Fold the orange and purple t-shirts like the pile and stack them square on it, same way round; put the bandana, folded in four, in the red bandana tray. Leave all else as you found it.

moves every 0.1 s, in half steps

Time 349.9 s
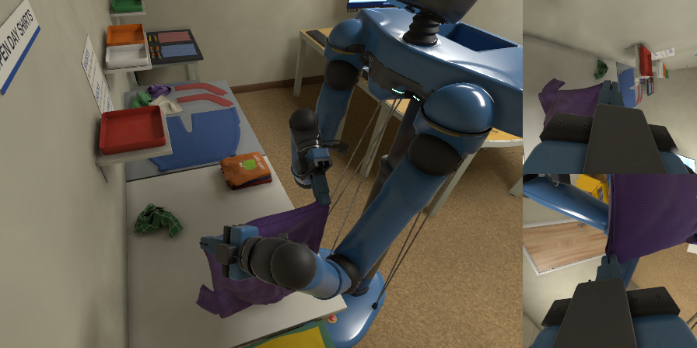C543 R541640373518543412480589540003e546688451 L473640346429548551502429570003e553675348

hold
hold
hold
hold
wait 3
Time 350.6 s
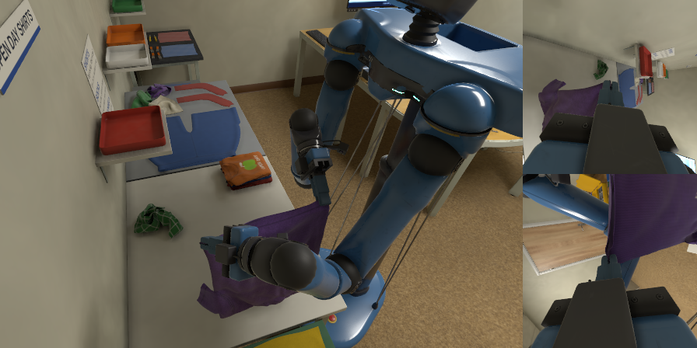C543 R541640373518543412480589540003e546688451 L473640346429548551502429570003e553675348

hold
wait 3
R500500500 L502500501
R500510500e502512501 L502510501e502512501
R502526501e502528501 L500526500e502528501
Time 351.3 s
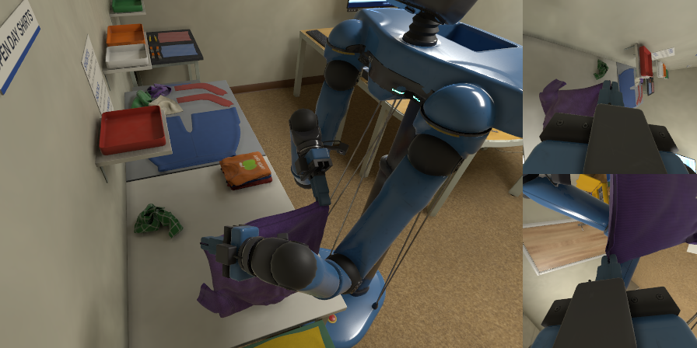C543 R541641373518543412479589540003e546689452 L473641346429548551502429570003e554675348

R500534500e500538500 L500534500e501536498
R500530500e500534500 L500530500e501534498
R500518500e500520500 L500518500e501520498
Re500508500
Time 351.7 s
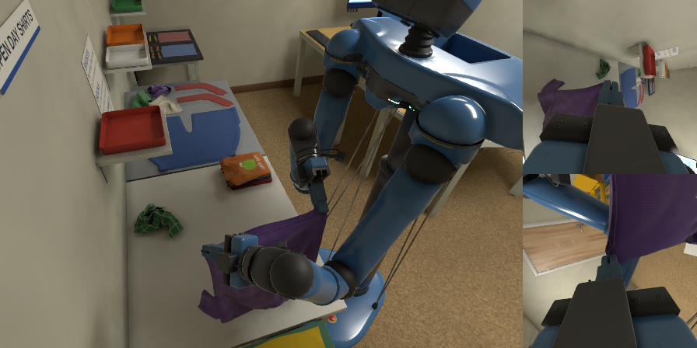C543 R541648373518543412480589540003e546696452 L473648346429548551502429570003e554682348

hold
hold
hold
hold
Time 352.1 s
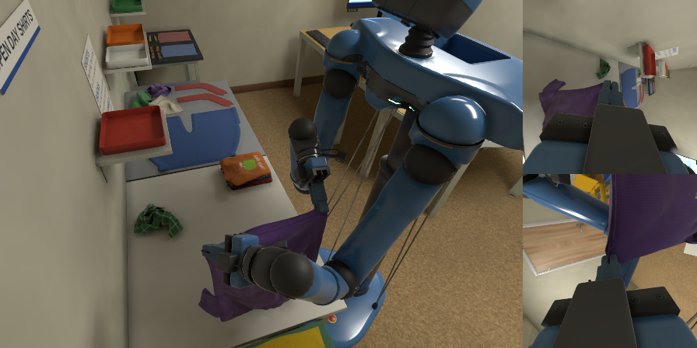C543 R541648373518543412480589540003e546696452 L473648346429548551502429570003e553682348

hold
hold
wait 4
R500502500 L501500498
R505514496 L505502496499500502500
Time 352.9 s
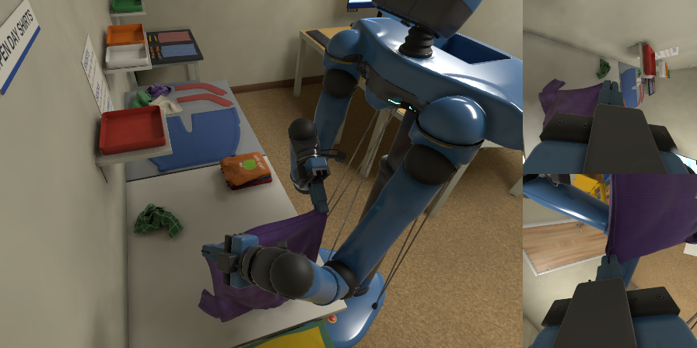C543 R541648373518543412480589540003e546696452 L473648346429548551502429570003e554682348

R510528494499498497500 L508504493497500501500
R512544495 L509510496
R507554499499498497500 L507518499497500498500
R498556512501498498500 L498530512493498496500
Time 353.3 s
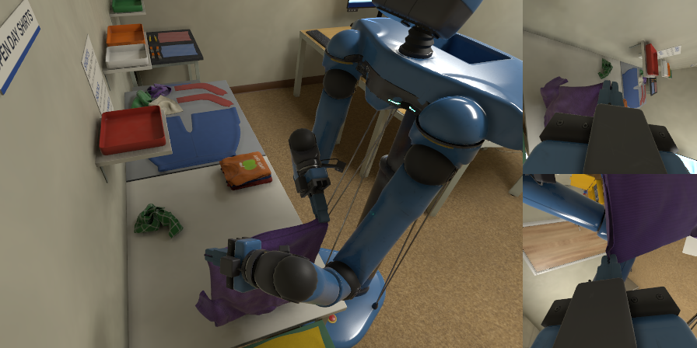C543 R543657372520543412481590540003e551700459 L474650345429549550502430571003e555683348

R489554524504500500500 L488538525494498494500
R482548531506500501500 L481542533494500494500
R480542532506500501500 L478544536494500494500
R476540530506500501500 L474544534494498494500
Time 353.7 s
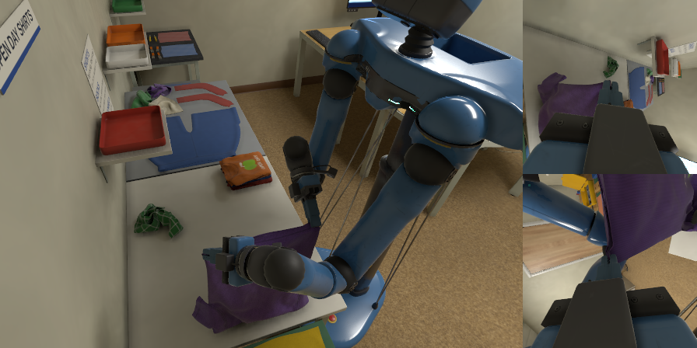C543 R539668378520546414480588543003e555704469 L471659352431554547499434575003e555687355

R471538527506500501500 L469542531492498493500
R464532523506500501500 L463536525492498493500
R457530519506500501500 L456534521491498492500
R455530518506500501500 L454536520491498492500
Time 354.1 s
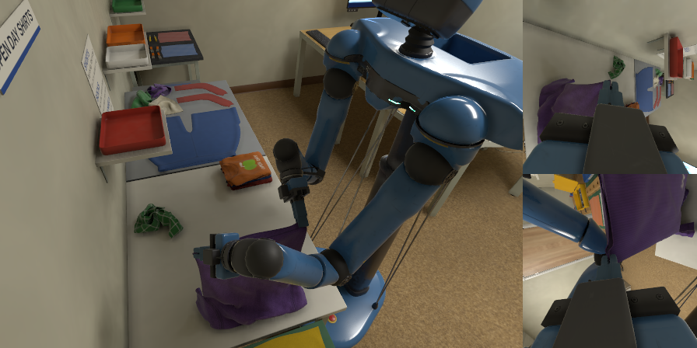C543 R532675383519550416479586547003e555705474 L463668357433561543494439579003e553688360

R459530520506500501500 L458538522491498492500
R470534529507500499500 L469542531488496493500
R478540538507500499500 L477548540488496493500
R486546545506498501500 L484554548488496493500
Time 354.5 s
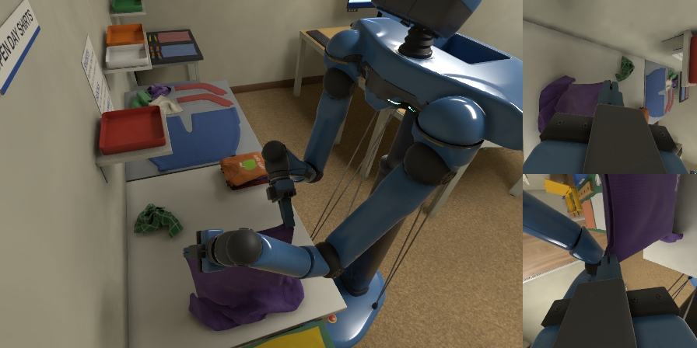C543 R524683390520554418479584551003e555706478 L455678364436568536489446583003e550688367

R490550550506498501500 L487560552486496492500
R490552550507500499500 L488562553486496492500
R490552550507500499500 L488562553488498493500
R490552550507498499500 L488560553488498493500
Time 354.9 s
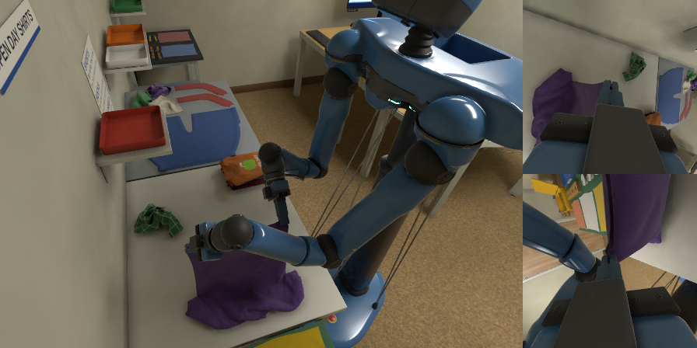C543 R522694401520558421479581554003e562707485 L452691376439574527484455588003e553692376

R492554551507500499500 L488562553490496494500
R491556552508500502500 L489562556490496494500
R491556557508500502500 L490562559489496496500
R492558560508500502500 L491562561488496498500
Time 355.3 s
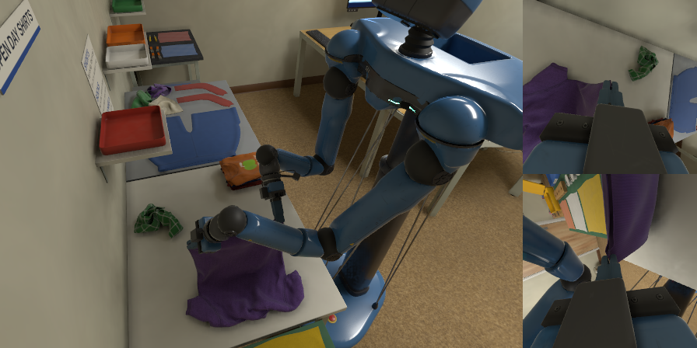C543 R520707412520562424478578558003e570708491 L450705388442579519480463591003e555694384

R493560561508500502500 L491562564488496498500
R492560562508500502500 L492562562488496498500
R492560562507500504500 L494560563488496498500
R494560563507500504500 L493560565488498498500
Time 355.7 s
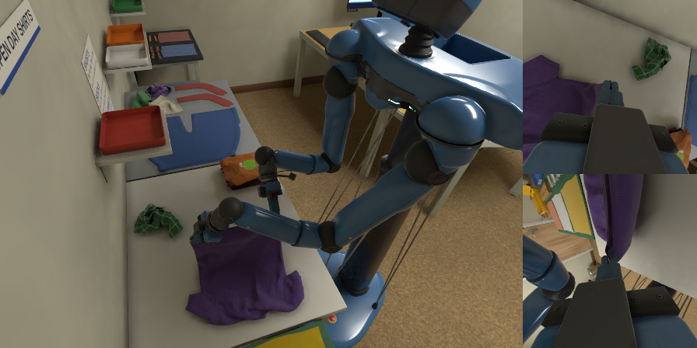C543 R518720426519566427477575562003e579707494 L448719402443582510477473593003e558696391

R494560563508500502500 L492560567489498499500
R491558564508500502500 L490556566491496500500
R490554563508500502500 L490554563491496500500
R489552560508500502500 L490550563491498500500
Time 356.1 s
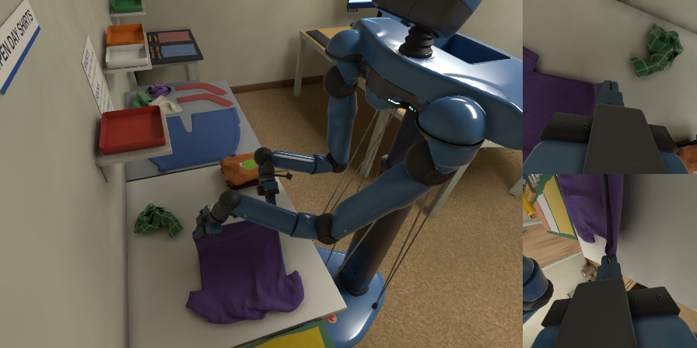C543 R517733440518570431476571566003e584707493 L446732417444583502474480595003e556695398

R488550558508502502500 L491548561491498500500
R488548558508502502500 L489546560492498502500
R489548560508500502500 L489544560492498502500
R489546560506500501500 L486542561495498502500
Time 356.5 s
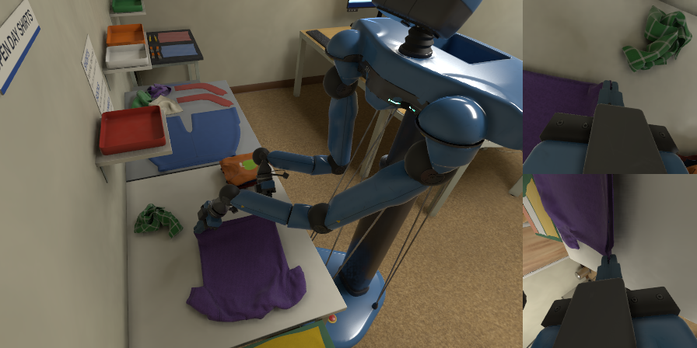C543 R514744453516573434475568569003e585706490 L444743430443582496473486595003e552691406

R487544559506500501500 L487542559495498502500
R488538550506500501500 L489534551495498502500
R490528538 L491524541
R495516520503500502500 L494512522497500501500
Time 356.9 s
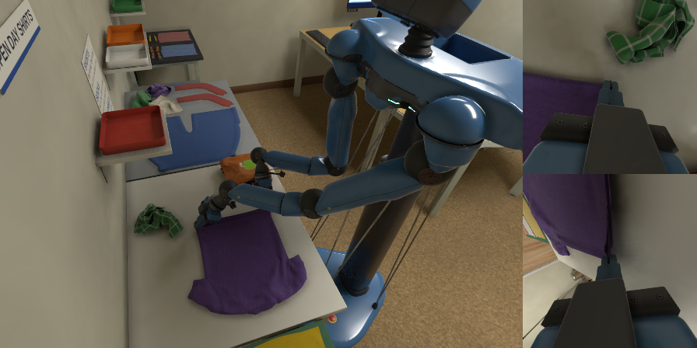C543 R512752464516575436475566571003e582707488 L441751441442581492472489595003e546683414

R499504506
hold
hold
hold
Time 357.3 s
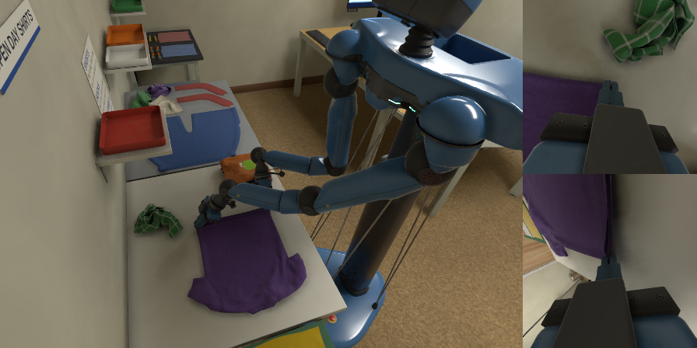C543 R512753465515576437474565572003e582707488 L441751442442581491472490595003e545682415

L500500500
hold
hold
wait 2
L500500500500500500533
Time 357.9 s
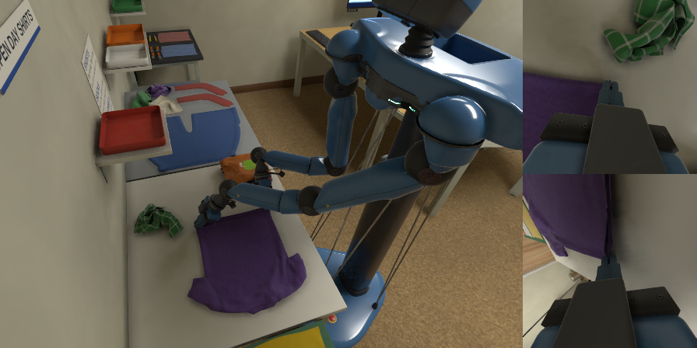C543 R512753465515576437474565572003e582707488 L441751442442581491472490595003e545682415

hold
hold
hold
hold
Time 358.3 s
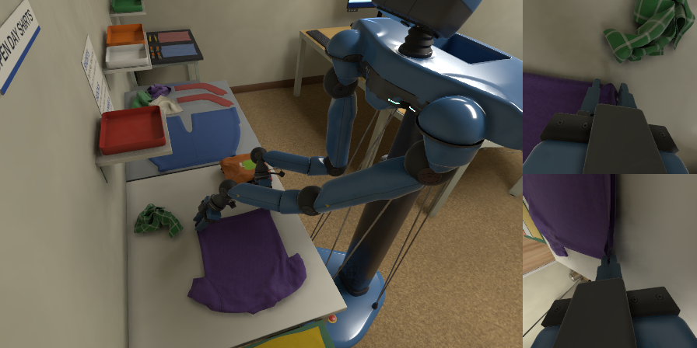C543 R512753465515576437474565572003e582707488 L441751442442581491472490595036e545682415

hold
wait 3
L501496503
L499492506
L500488509499502497500
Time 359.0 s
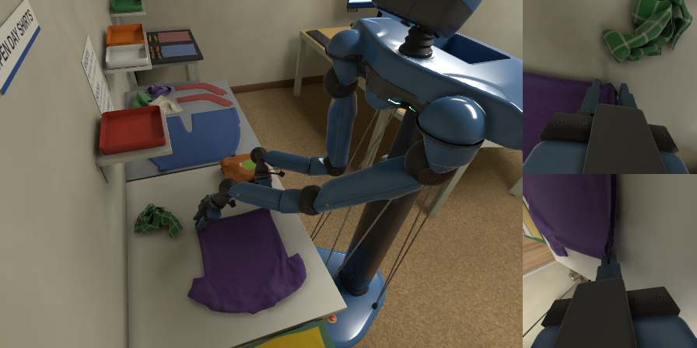C543 R512753465515576437474565572003e582707488 L441750443442581491472490595036e545682415

L504482509496506495500
L511472504494510494500
L519466499493514492500
L529458489490518490500
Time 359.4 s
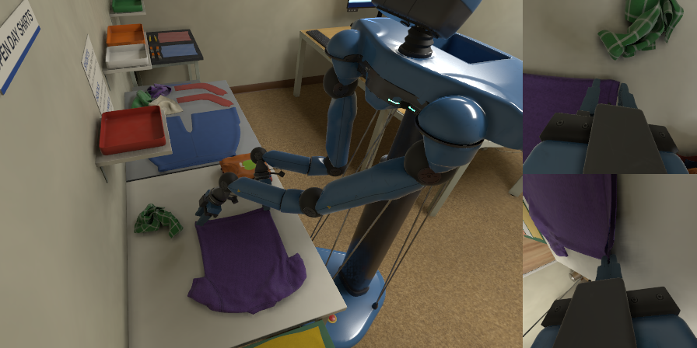C543 R512753465515576437474565572003e582707488 L444744444446584492480496598036e547683415

L540450481488524489500
L549452477487528486500
L553458475487530486500
L556470474487530486500
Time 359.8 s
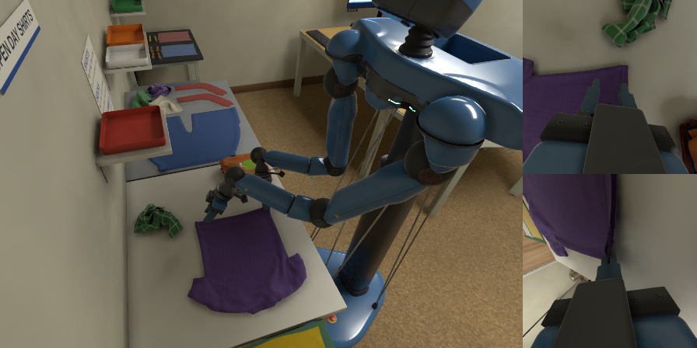C543 R512753465515576437474565572003e582707488 L455734438453588495502506600036e554691410

L560482472489530487500
L566492468489530487500
L570496466489530487500
L574498462489530487500
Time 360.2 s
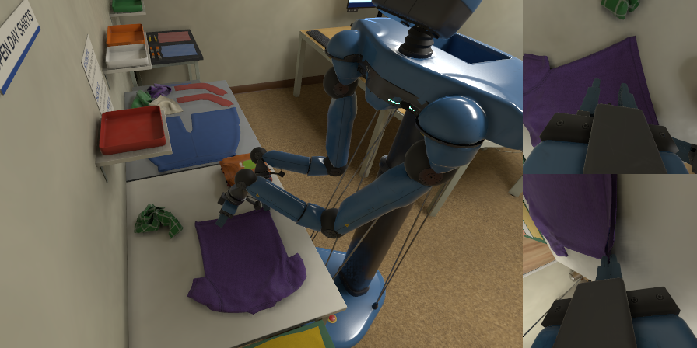C543 R512753465515576437474565572003e582707488 L469731431460592498525513596036e563697404

L578500459489530487500
L580500456490530490500
L580498456490532490500
L583500455491532488500
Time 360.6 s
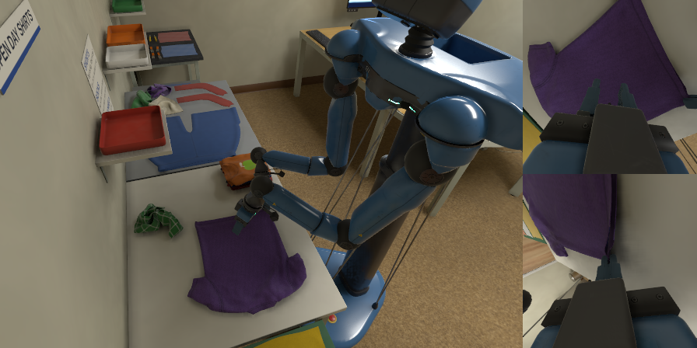C543 R512753465515576437474565572003e582707488 L487731422467594500549517586036e575703398

L585500456491532488500
L585500456490532490500
L586502457490532490500
L584502460492530489500
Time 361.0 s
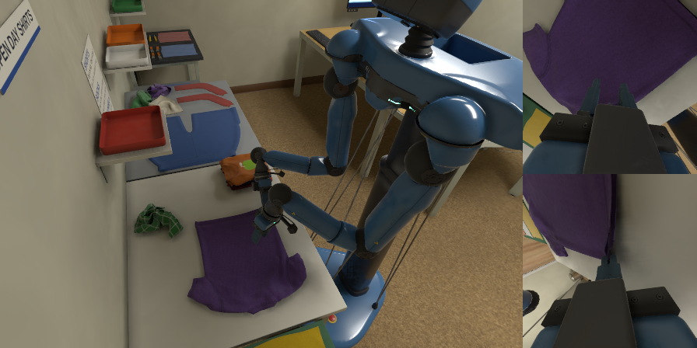C543 R512753465515576437474565572003e582707488 L505731412474597500569518570036e589707392

L583502462492530489500
L584508465493532487500
L583518466493532487500
L581526470495532488500
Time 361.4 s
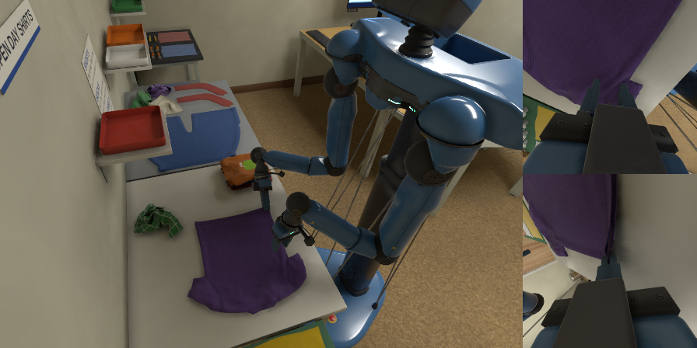C543 R512753465515576437474565572003e582707488 L523733405483599501585514550036e603708388

L579532473497532489500
L568530477499528490500
L555526483498522492500
L533516491498512495500
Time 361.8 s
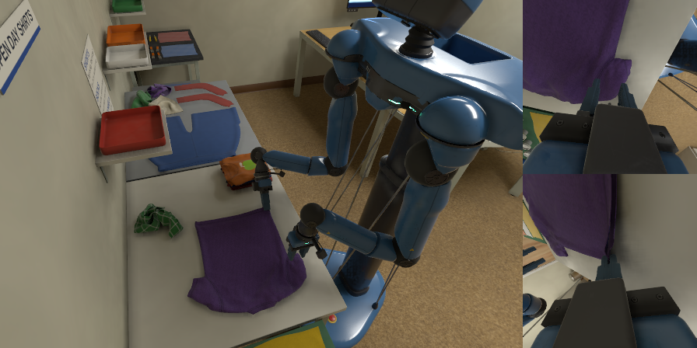C543 R512753465515576437474565572003e582707488 L537739400490599502594509533036e617707386

L511506497499504497500
hold
hold
hold
R500500500 L500500500
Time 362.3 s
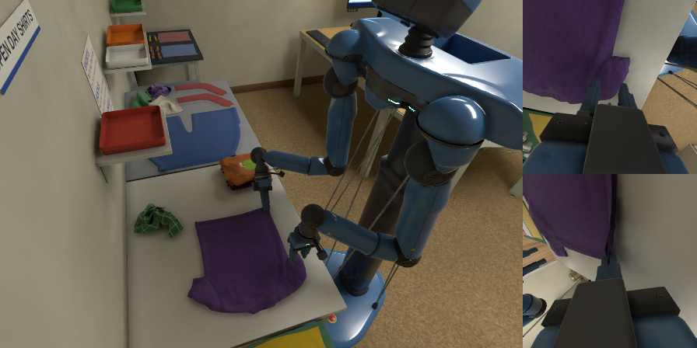C543 R512753465515576437474565572003e582707488 L537740400490600502594509532036e618707385

R500502500e500490500 Le503490499
Re500480500 Le507478499
Re497472501 L500502500e510470499
Re497470501 Le510466499
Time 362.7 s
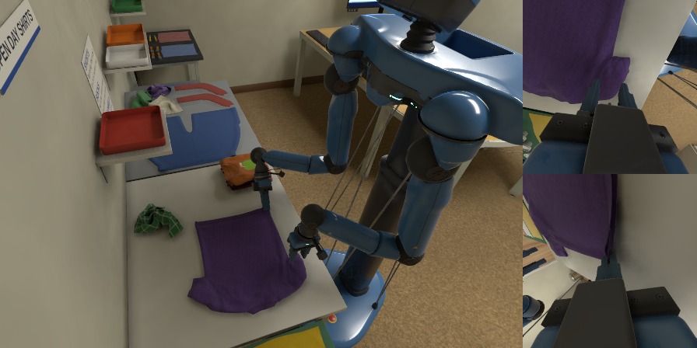C543 R512753465516576437474565572003e581703488 L537740400490600502594508532036e619703385

Re497466501 Le510462499
Re497462501 Le510460499
Re495462502 Le508460498
Re495464502 Le507462499
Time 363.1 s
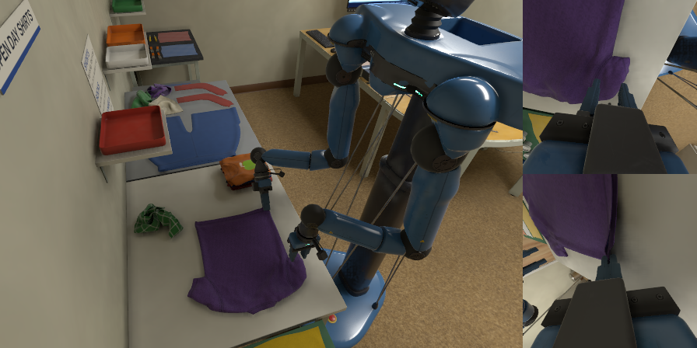C543 R512753465516576437474565572003e580695489 L537740400490600502594508532036e621694385

R500498500e495468502 L500498500e505466498
Re496472500 Le504472500
Re497480501 Le503478499
L502498501
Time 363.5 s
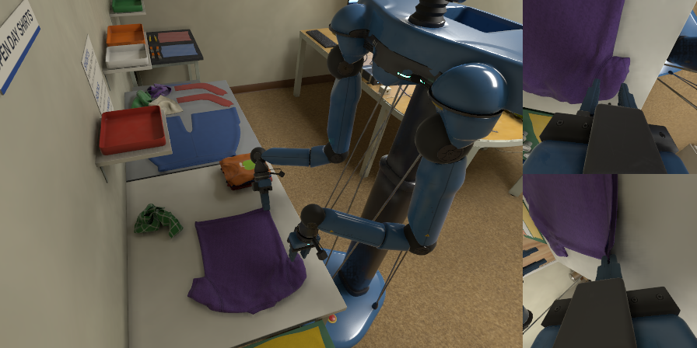C543 R512753465515576437474565572003e579689489 L537740400490600502594508532036e622688385

hold
L500498500
hold
hold
L501508498501500498500
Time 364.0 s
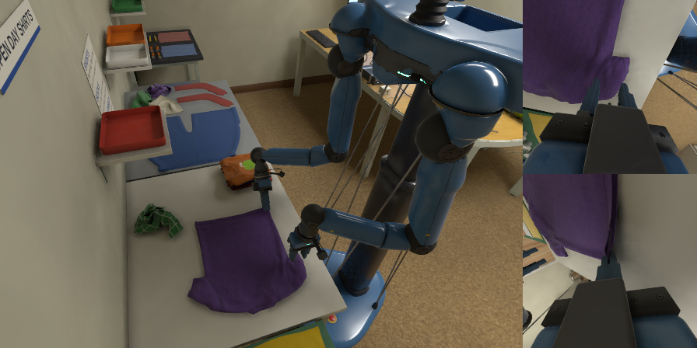C543 R512753465515576437474565572003e579689489 L537740400490600502594509532036e622688385

L504520497502500497500
L505530496503500495500
L505536496501502494500
L505538496501502494500
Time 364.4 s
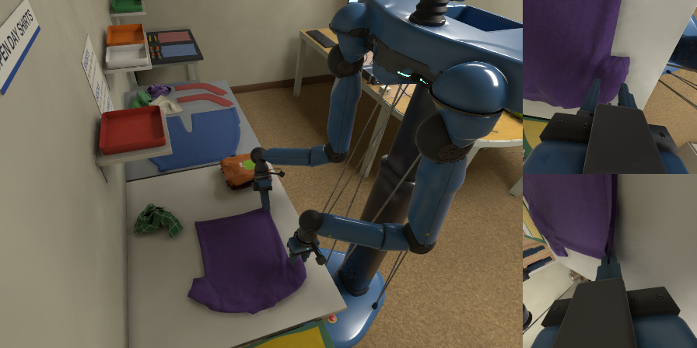C543 R512753465515576437474565572003e579689489 L538746399494600504595504532036e621688385

L505536496503500495500
L505530496503500495500
L504522497
L501512498501500498500
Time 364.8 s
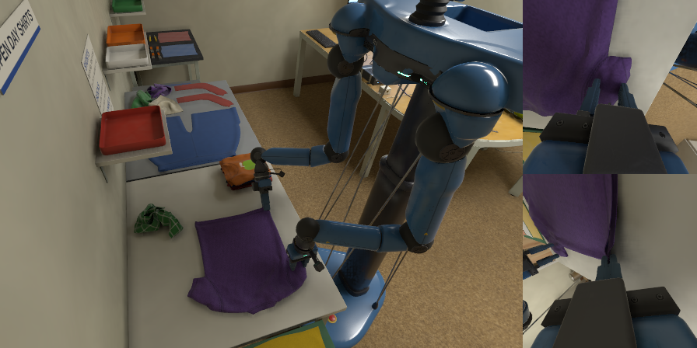C543 R512753465515576437474565572003e579689489 L539753398498600505595501531036e620688386

hold
hold
hold
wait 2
L502498501
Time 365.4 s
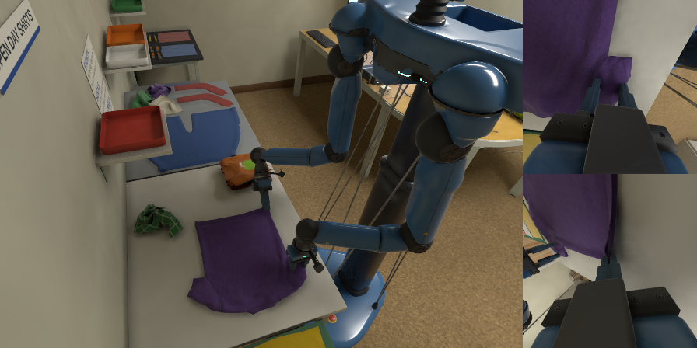C543 R512753465515576437474565572003e579689489 L539753398498600506595500532036e619688386

hold
hold
hold
L500502500
L500508500
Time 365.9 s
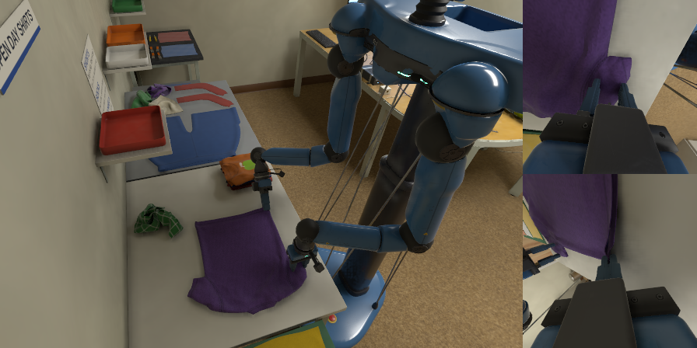C543 R512753465515576437474565572003e579689489 L539754398498600506595500532036e620688386

L500510500
L498508499
hold
hold
L502500501
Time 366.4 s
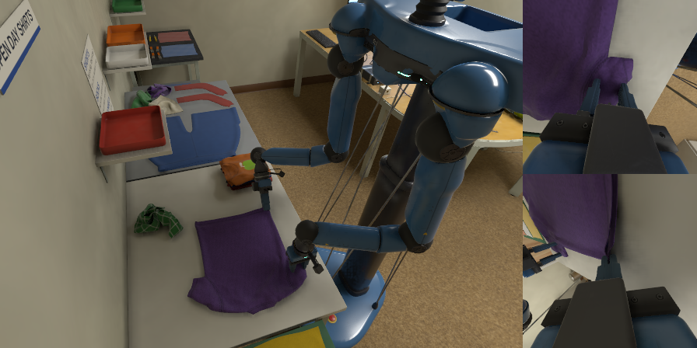C543 R512753465515576437474565572003e579689489 L539755398498600506595500532036e619688386

L502502501
hold
L500502500
hold
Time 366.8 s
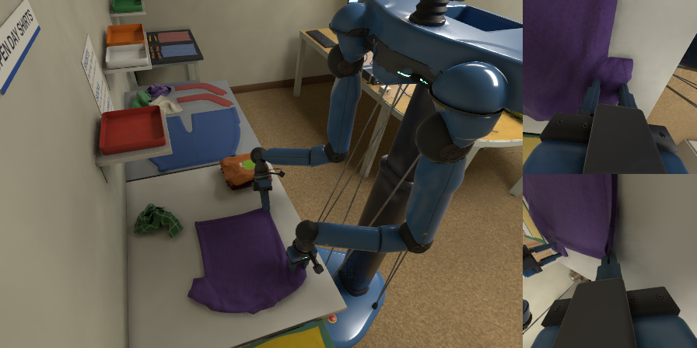C543 R512753465515576437474565572003e579689489 L539756398498600506595500532036e619688386

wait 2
L500500500500500500490
L500502500500500500490
L500502500500500500490
L500502500
L500504500
